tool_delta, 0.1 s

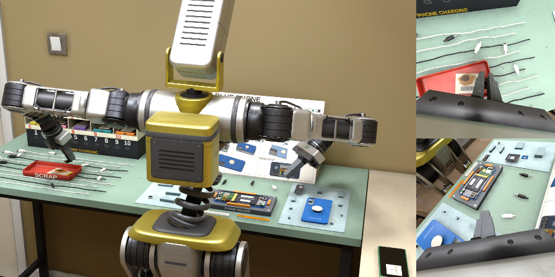R 276 793 1845, -71 64 -28, -37 0 93, 0. L -483 797 1993, 31 88 35, 75 -1 -66, 8. Base. Camera 871, 0 34 94, 100 -1 0

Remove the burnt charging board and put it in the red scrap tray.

R500500500 L484453494506500490493 B500500500
